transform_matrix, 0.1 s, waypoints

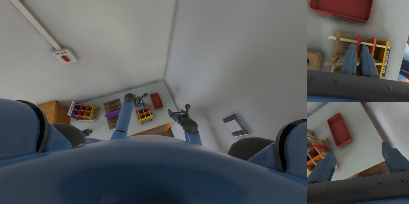R 377 -143 204, 66 19 -73, 10 -98 -16, 94. L 442 100 112, 18 -39 -90, -91 -41 0, 13. Base. Camera 92 4 924, 44 3 -90, 7 -100 0
right matrix: 0.744 0.105 0.659 0.377 -0.031 -0.981 0.191 -0.143 0.667 -0.163 -0.727 0.204; gripper: 0.094
left matrix: 0.370 -0.912 0.177 0.442 -0.825 -0.410 -0.389 0.100 0.427 -0.002 -0.904 0.112; gripper: 0.013
base: 0.000 0.000 0.000

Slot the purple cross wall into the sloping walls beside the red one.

right matrix: 0.744 0.094 0.661 0.377 -0.040 -0.982 0.185 -0.143 0.667 -0.164 -0.727 0.203
left matrix: 0.366 -0.913 0.180 0.442 -0.829 -0.408 -0.383 0.103 0.423 -0.009 -0.906 0.138
